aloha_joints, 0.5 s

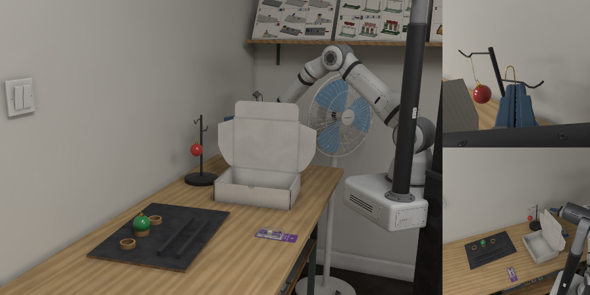R joints -26 47 89 105 69 -132, 603 483 241, 0 100 -9, 99 -1 -10, 0. Torso joints 490. Base. Camera -1229 1124 612, 92 -31 -25, -32 -95 1
[-0.448, 0.826, 1.554, 1.838, 1.201, -2.306, 0.00, 0.490, 0.000, 0.000, 0.000]

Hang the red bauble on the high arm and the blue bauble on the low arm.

[-0.465, 0.954, 1.525, 1.792, 1.257, -2.375, 0.03, 0.490, 0.000, 0.000, 0.000]
